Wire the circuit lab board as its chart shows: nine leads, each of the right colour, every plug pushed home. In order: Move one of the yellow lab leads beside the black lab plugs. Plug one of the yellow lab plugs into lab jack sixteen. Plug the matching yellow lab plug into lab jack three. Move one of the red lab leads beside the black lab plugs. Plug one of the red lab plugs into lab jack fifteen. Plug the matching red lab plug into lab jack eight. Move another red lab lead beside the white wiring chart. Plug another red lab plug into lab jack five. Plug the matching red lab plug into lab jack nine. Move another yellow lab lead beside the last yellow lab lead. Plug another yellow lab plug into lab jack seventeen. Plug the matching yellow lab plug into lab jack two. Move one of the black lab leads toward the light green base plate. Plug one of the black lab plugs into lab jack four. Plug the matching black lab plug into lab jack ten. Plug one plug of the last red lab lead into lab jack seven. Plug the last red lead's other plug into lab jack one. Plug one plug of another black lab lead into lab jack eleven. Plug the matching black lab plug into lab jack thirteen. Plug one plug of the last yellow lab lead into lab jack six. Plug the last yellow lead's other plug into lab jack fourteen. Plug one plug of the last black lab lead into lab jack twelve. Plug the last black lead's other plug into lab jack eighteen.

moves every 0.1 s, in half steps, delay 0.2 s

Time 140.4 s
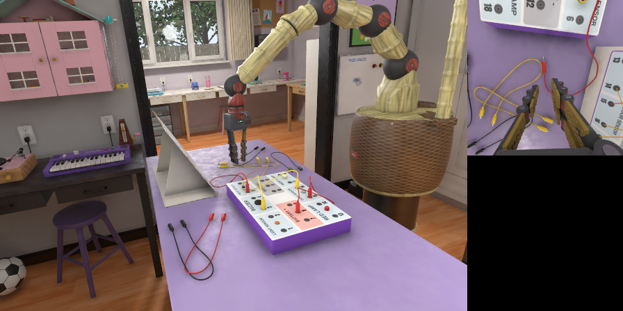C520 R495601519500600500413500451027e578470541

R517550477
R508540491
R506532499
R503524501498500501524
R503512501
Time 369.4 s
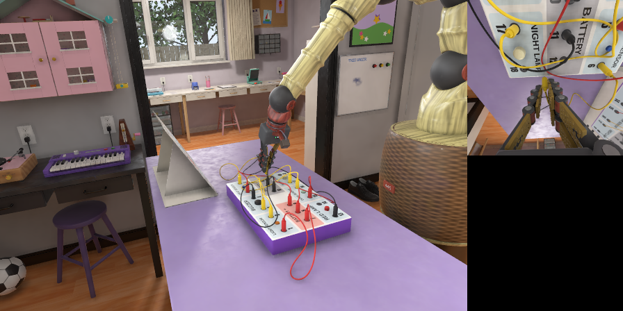C520 R520602499484591537407498464011e604463478

R502444503
R502422499
R506414494
R518426471500496500500
R534444442500492500500
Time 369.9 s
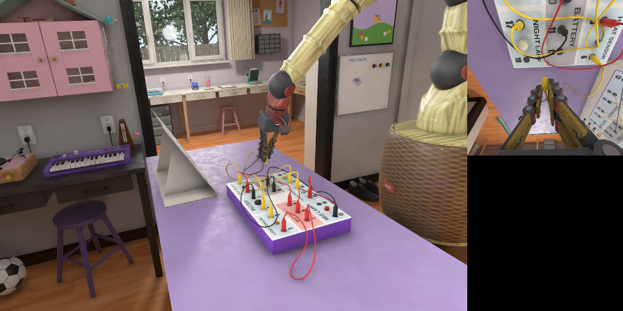C520 R520590499484592536407498464011e608457479

R549468417501490497500
R556484404499488498500
R556496401499488498500
R556498401499488498500
R556498401499488498500
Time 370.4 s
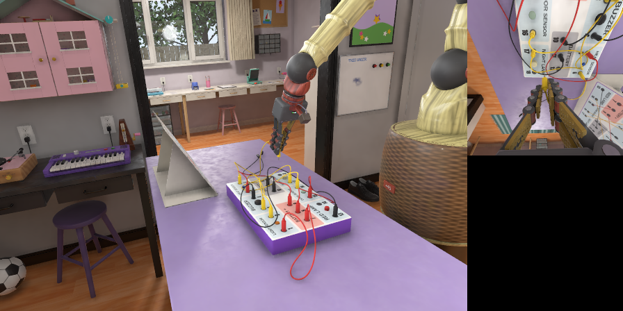C520 R531579481481592535410498456011e621448474

R558498400497488499500
R558496400497488499500
R557498403499488498500
R552514413499488498500
R542536428496490498500
